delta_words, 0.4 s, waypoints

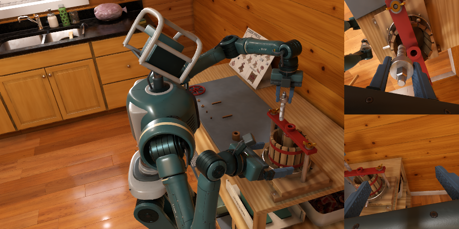R 222 608 652, 87 31 39, 41 0 -91, 110. L 374 675 1052, -1 100 1, 94 1 -35, 35. Base. Camera 1047, -6 55 83, 99 10 0

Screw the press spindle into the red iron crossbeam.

R right 0 tipaway 0 L right 29 near 26 tipaway 0 close 35 B500500500
